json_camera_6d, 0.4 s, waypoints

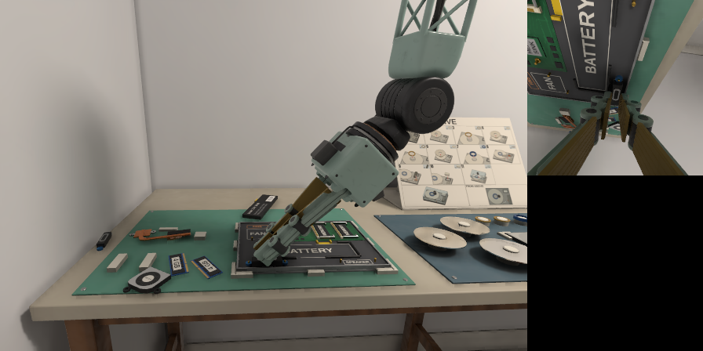R 9 129 481, -68 72 14, 6 25 -97, 13. Base. Camera 288, 1 -97 -25
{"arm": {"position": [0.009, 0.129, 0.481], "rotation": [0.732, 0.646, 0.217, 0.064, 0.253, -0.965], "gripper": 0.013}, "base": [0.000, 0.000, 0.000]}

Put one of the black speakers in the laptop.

{"arm": {"position": [0.009, 0.130, 0.481], "rotation": [0.733, 0.647, 0.211, 0.054, 0.253, -0.966], "gripper": 0.024}, "base": [0.000, 0.000, 0.000]}
